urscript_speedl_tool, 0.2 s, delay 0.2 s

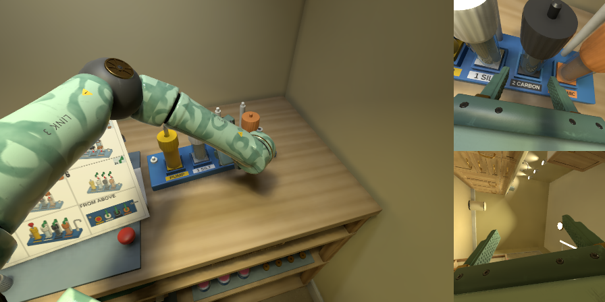R 113 679 -376, -77 -29 -57, 45 -88 -16, 110. L 7 480 477, -25 68 69, 94 0 34, 68. Base. Camera 1423, 0 71 71, 100 0 0

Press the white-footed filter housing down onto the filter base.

speedl(in_tool([0.000, 0.000, 0.000, 0.00, 0.00, 0.00]), a=5) # right
rq_move(0) # right
speedl(in_tool([0.000, -0.182, -0.003, 0.00, 0.00, 0.00]), a=5) # left
rq_move(98) # left
set_base([0.000, 0.000, 0.00])
